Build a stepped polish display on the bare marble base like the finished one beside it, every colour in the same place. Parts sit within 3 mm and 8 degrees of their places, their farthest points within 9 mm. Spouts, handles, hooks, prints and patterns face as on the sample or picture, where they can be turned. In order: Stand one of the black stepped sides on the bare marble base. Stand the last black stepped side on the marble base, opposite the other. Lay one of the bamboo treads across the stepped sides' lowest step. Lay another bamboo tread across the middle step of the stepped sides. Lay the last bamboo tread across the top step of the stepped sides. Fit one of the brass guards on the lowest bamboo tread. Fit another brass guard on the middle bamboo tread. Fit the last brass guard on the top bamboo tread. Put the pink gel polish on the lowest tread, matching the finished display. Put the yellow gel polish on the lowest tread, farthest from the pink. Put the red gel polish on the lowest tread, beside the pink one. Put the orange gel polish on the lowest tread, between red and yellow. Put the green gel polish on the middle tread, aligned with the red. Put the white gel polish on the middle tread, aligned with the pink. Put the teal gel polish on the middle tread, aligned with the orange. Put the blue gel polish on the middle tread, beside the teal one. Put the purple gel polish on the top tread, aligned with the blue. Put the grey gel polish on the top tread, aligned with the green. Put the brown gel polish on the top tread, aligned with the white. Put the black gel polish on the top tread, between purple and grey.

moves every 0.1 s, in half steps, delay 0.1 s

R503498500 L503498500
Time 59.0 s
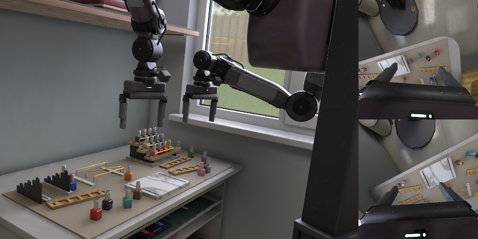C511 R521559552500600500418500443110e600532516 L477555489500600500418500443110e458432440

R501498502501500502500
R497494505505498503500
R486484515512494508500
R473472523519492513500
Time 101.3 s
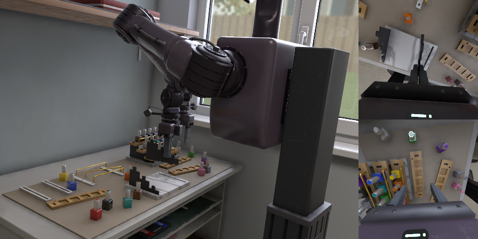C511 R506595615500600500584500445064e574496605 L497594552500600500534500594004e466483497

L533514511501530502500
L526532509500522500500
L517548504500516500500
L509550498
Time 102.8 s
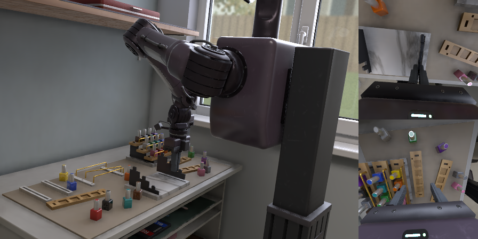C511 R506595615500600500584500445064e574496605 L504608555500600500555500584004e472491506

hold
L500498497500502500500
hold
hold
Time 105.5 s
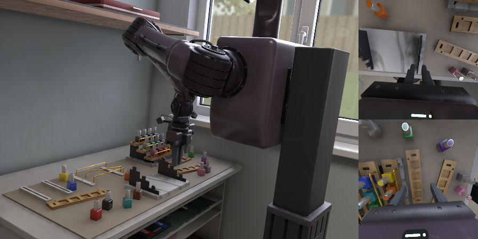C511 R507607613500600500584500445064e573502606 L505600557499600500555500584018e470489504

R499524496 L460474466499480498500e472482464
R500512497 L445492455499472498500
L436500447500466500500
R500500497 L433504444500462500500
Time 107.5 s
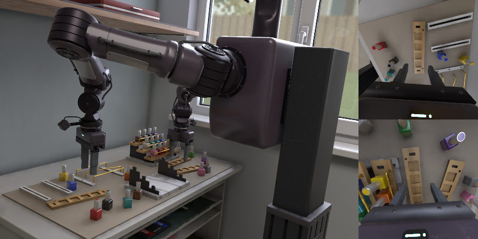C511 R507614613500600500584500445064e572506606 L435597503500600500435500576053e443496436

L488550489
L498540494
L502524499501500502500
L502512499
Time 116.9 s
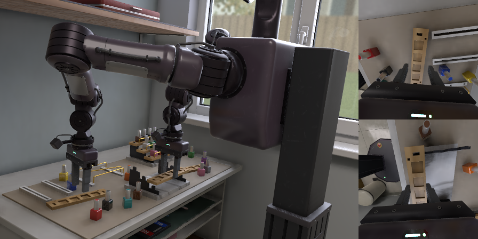C511 R499606536500600500417500556041e535486578 L431610501500600500430500571053e442503437

hold
hold
hold
R504496502
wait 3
R502506499499498498500
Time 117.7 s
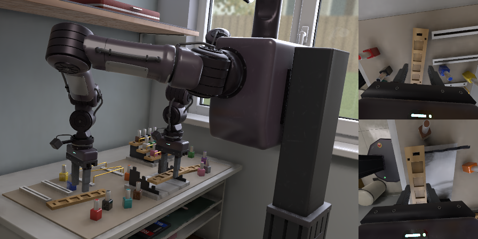C511 R499606536500600500417500556041e536486579 L431610501500600500430500571053e442503437

R502512499500498497500
R502516499
R503516500
R504514499
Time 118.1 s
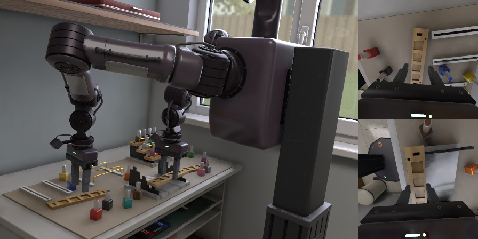C511 R499609536501600500416501555041e534488578 L431610501500600500430500571053e442503437

R503514500
R503514500
R503510500
R503504500
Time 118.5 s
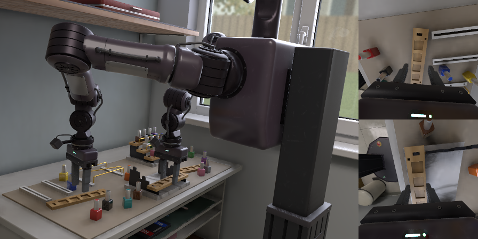C511 R499612536501600500416501555041e533491578 L431610501500600500430500571053e442503437

hold
R503502500
hold
hold
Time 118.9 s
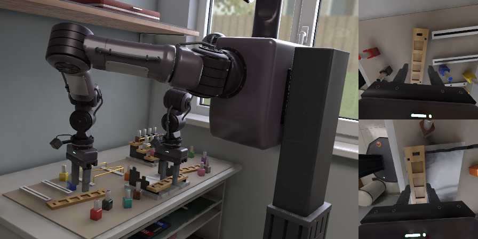C511 R499612536501600500416501555041e533491578 L431610501500600500430500571053e442503437

R504502502499500498510
hold
R503502500
hold
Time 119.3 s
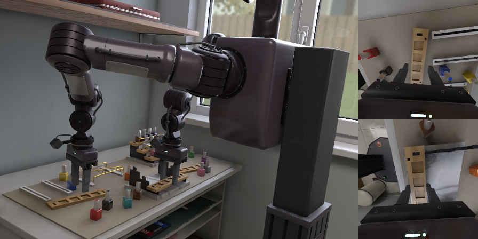C511 R499612536501600499416501555041e533491578 L431610500500600500430500571053e442503437

hold
hold
hold
hold
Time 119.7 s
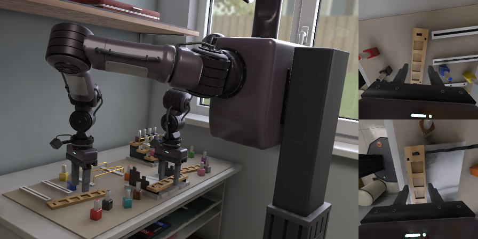C511 R499613536501600499416501555051e533491578 L431610501500600500430500571053e442503437

R503482500
R503462500e509470498
R504446505
R505440509
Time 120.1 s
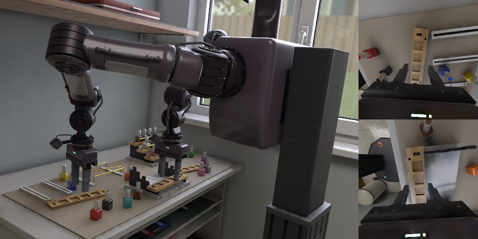C511 R499608536501600499416501555051e534488578 L431610501500600500430500571053e442503437

R510454523500502500500
R517470541500506500506
R526484564500508500500
R531492582500510500500
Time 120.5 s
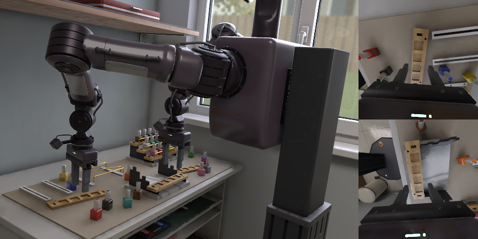C511 R502599543501600499418501557051e541481581 L431610500500600500430500571053e442503437

R533496590501512502500e561502550
R534496595501512502500e573524561
R535496593500510500500e583544566
R535496593500512500500e582542556
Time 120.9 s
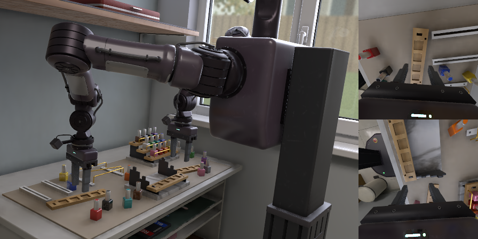C511 R509598563500600500423501564057e556481593 L431610501500600500430500571053e442503437

R535494596502512499500e580538544
R535496593503512500500e573538532
R532506580500510500500e559536523
R525518569500508500500e543530516
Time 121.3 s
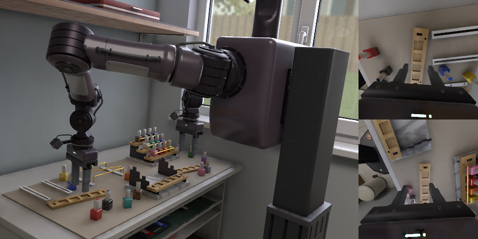C511 R516597584500600500429500571057e575490604 L431610501500600500430500571053e442503437

R517536551501506502500e523538512
R512548532503504500500e505542509
R507544515
R504534505
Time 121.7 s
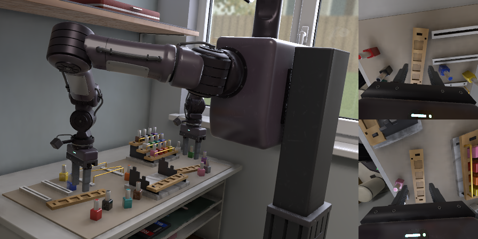C511 R520606594501600500432500574057e582498607 L431610501500600500430500571053e442503437

R502522499
R502510499
R502502499
R502500499
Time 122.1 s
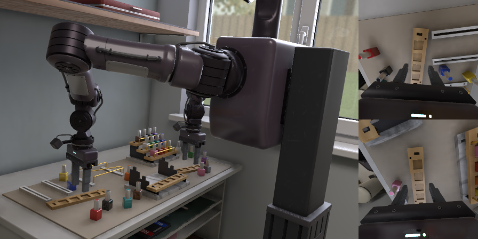C511 R520610594501600500432500573057e581501607 L431610501500600500430500571053e442503437

hold
hold
R502512499
R500528497498502501500e490526501
R500536497e494536502
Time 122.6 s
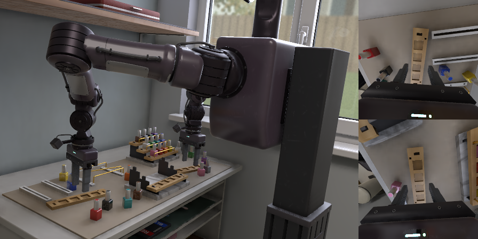C511 R519612594500600500432500574057e580502607 L431610501500600500430500571053e442503437

R502534499498500501479e493530501
R502522499e492518499
R502512499e490510498
Re493506498
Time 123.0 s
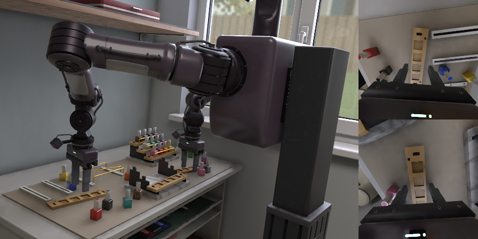C511 R519619594500600499433501574057e580507607 L431610501500600500430500571053e442503437

hold
R502498499500502500500
hold
hold
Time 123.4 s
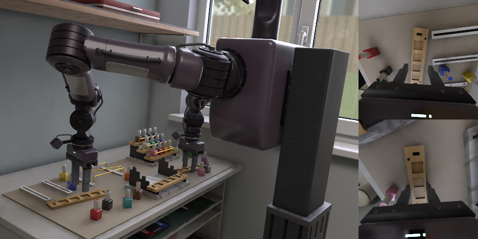C511 R519619594500600499433500574041e580508607 L431610501500600500430500571053e442504436

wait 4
R500498497
hold
hold
hold
R503482500
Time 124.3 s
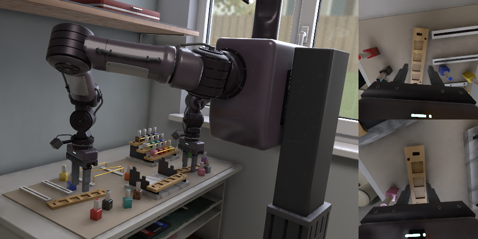C511 R519619593500600499433500574041e579508607 L431610501500600500430500571053e442504436

R503460500
R502432499
R502414499
R498410491500498500500
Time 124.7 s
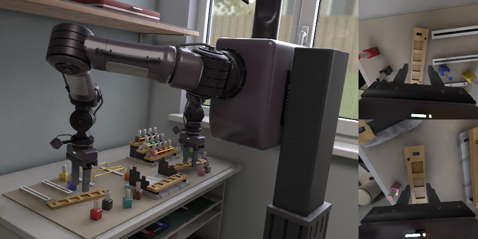C511 R519611593500600499433500574041e582504607 L431610501500600500430500571053e442504436

R493418480
R482438463502494499500
R471460448502492499500
R463482429500490500500
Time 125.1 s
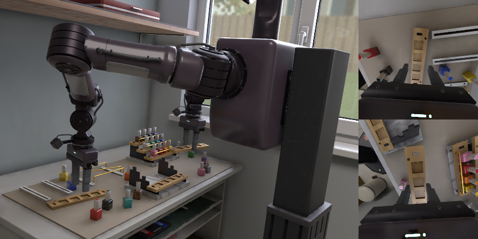C511 R517594589500600500431500573041e583497606 L431610501500600500430500571053e442504436

R455494414500488500500e423494484
R451500410500488500500e415492478
R450502408498488501500
R453502409498488501500
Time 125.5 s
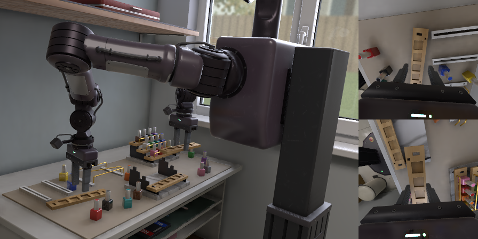C511 R507591572500600500426500567041e568495603 L431610501500600500430500571053e442503437

R454502410500488500500
R455502414500488500500
R459504422498488501500
R469516440498490501500
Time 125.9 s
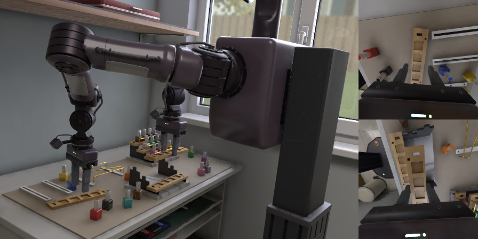C511 R496592552500600500420500560041e549496594 L431610501500600500430500571053e442503437

R480526459
R492532478500498500500
R499530493
R502522499
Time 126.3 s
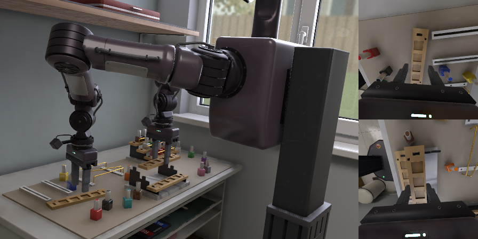C511 R490598542501600500417501556041e540500588 L431610500500600500430500571053e442503437

R501512502
R503504500
hold
hold
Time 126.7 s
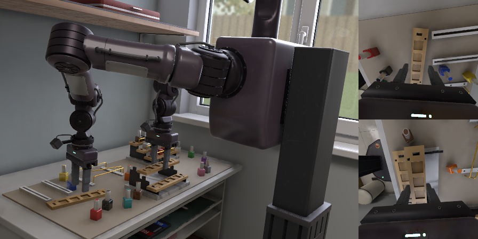C511 R490601542500600500417501556041e539502588 L431610501500600500430500571053e442503437

hold
hold
hold
R504498502
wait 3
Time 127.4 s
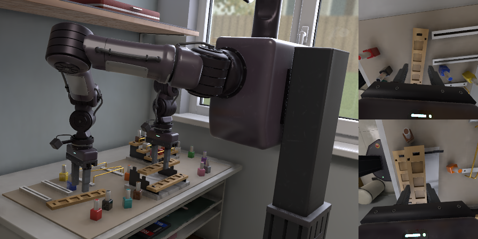C511 R490601542500600500417501555041e540502588 L431610501500600500430500571053e442503437

R503504500
R503512500500498503500
R503514500
R503514500
R503514500
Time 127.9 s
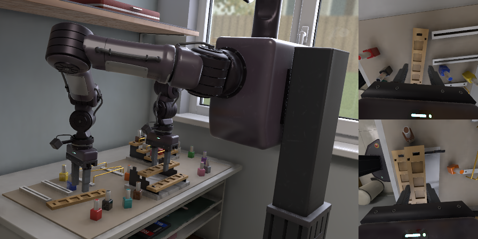C511 R490603542499600499416500555041e540503588 L431610501500600500430500571053e442503437

R503514500
R503512500
R503510500
R502506499
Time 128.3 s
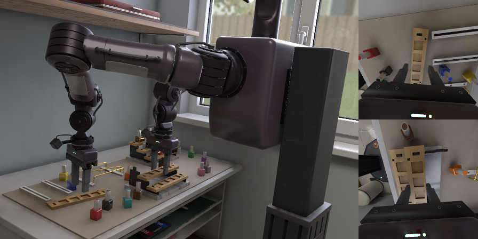C511 R490607542499600500416500555041e539505588 L431610501500600500430500571053e442503437

hold
R503500500
hold
R503500500500500500510
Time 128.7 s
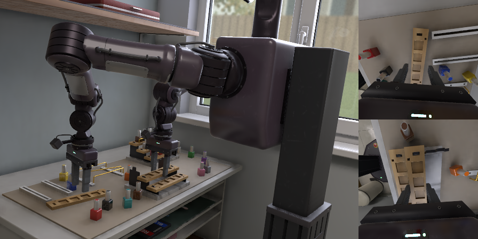C511 R490607542499600499416500555041e539505587 L431610501500600500430500571053e442503437

hold
hold
hold
R503500500
hold
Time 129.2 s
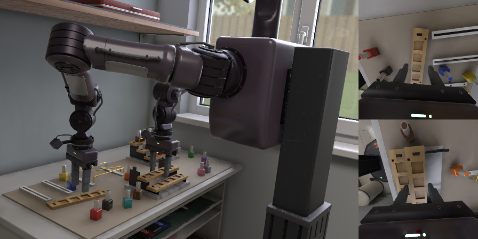C511 R490608542500600499416500555051e539505587 L431610501500600500430500571053e442503437

hold
hold
R503480500 L502512499
R503460500 L503528497
R505444503500502500500 L503536497500498500500
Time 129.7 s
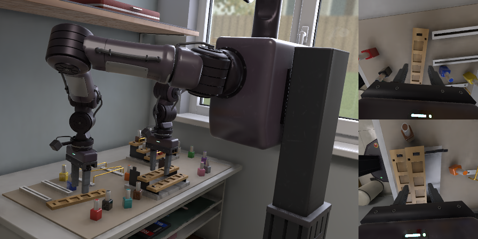C511 R490605542499600500416500555051e539505588 L431612500500600500429500571053e442504437

R511438509500504500500e516464510 L502534499500498500483
R521450519500508500500e526470518 L503524500
R534470534500512500478e538480526 L504512499
R550482552500520500500e556474534 L503504500
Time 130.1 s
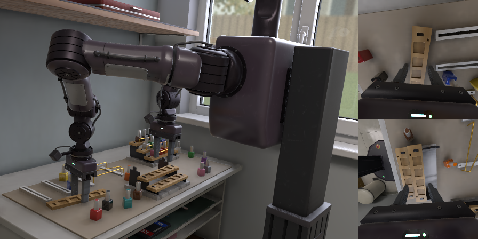C511 R492594544499600500418500558051e543498590 L431618500500600500429500570053e442507439

R563486564500526500500e569470538
R570488572500528500500e581480542 L503498500
R572488575500528500500
R572488575500528500500
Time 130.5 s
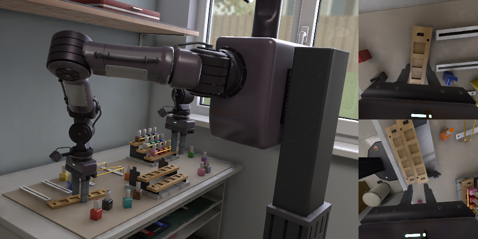C511 R507591560499600500432499573029e559492599 L431619500500600500429500570041e442508439

R572488575499530498500
R572488575500530497500
R571488573502528499500
R567488569502526499500e595502506
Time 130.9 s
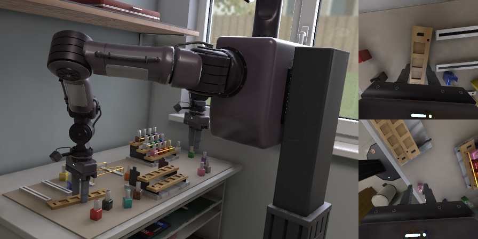C511 R522588576500600500450500587029e582493606 L431619500500600500429500570041e442508439

R559494560500524500500
R543506544500518500500
R529522531502512499500
R516530515502506499500
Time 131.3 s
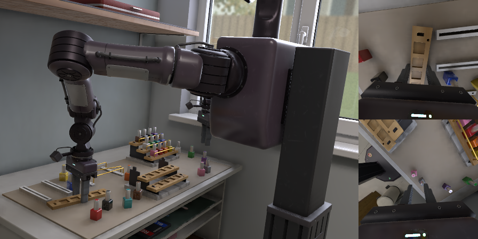C511 R534588588499600499465500594029e601495606 L432619500500600500429500570041e442508439

R507530505
R501522502
R502512499
R502504499
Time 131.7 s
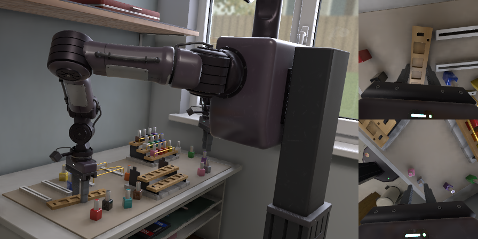C511 R535594590500600500466500594029e602498606 L431619500500600500429500570041e442508439

hold
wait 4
R500498497
hold
hold
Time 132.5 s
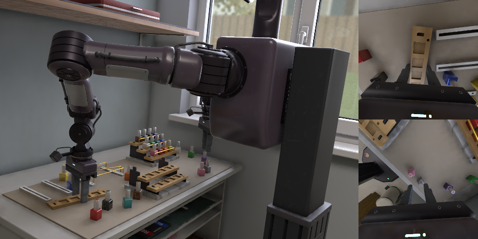C511 R535595590500600500466500594029e601498606 L431619500500600500429500570041e442508439

R503500497
hold
L502488499
L502470499
L502452499
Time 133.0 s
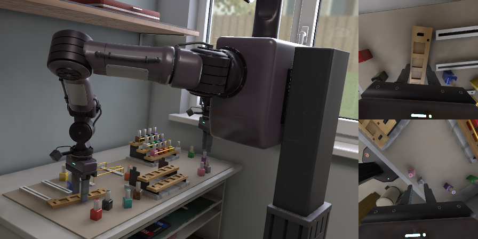C511 R535595589500600500466500594029e601498606 L431617500500600500429500570041e442507439

L503438500500502500500
L505440503500508500500
L511458506500514500500e501480504
L515476511500520500500e500480518
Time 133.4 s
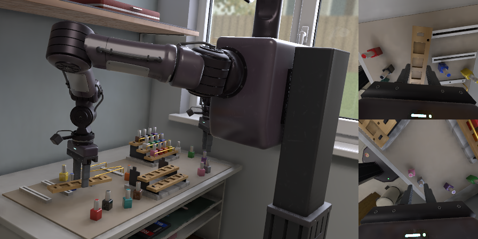C511 R535595589500600500466500594029e601498606 L432605501500600500432500573041e443503435

L517486517500528500500e498486523
L516490513500526500500e499496520
L510494505
L503498500500502500500
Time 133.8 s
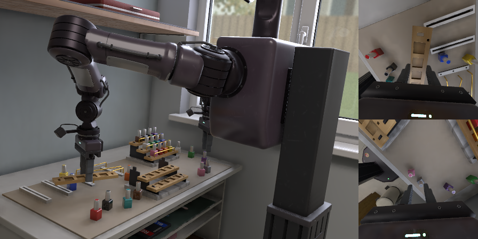C511 R535595590500600500466500594029e601498606 L435603504500600500446500584041e443500438

hold
hold
hold
L512494508500516500500
L521490516500532500500
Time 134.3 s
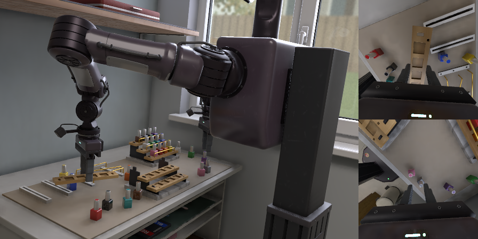C511 R535595589500600500466500594029e601498606 L435603504500600500446500584041e443500438

L523488520500536500500
L523488520500536500500
L523488520500538500500
L524490519500538500500
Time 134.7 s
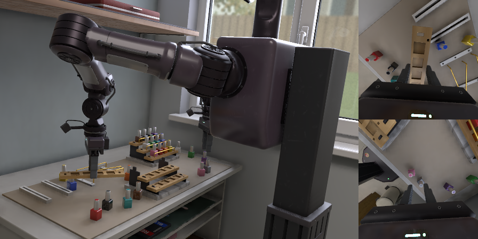C511 R535595589500600500466500594029e601498606 L439601508500600500469500595041e442498442

L524490519500536500500
L523488520500536500500
L523488520502536499500e502486527
L524488519502536499500
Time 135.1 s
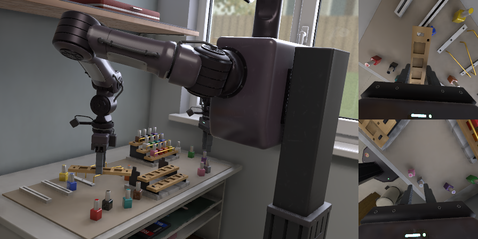C511 R535595589500600500466500594029e601498606 L444599513500600499497501600041e442496447

L523488517500536500500
L523490520500536500500
L523490520500536500500
L523488520500536500500
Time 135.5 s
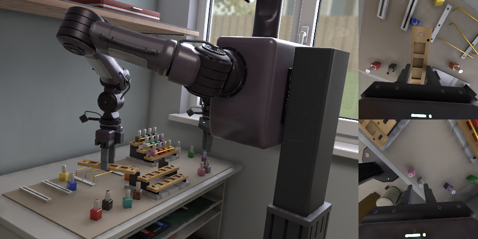C511 R535595589500600500466500594029e601498606 L449596517500600500526500597041e443493452

L523488520501538502500
L521488519501536502500
L523488517502536499500e508486528
L524490519502536499500
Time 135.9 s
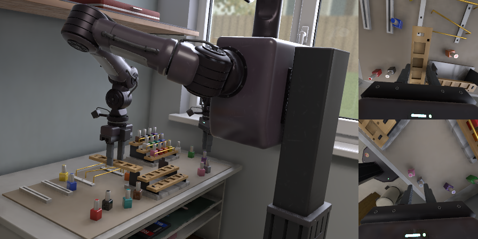C511 R535595589500600500466500594029e601498606 L454594522499600500552501586041e444491457

L524490519500536500500
L521488519500536500500
L521488519500536500500
L523490520500536500500
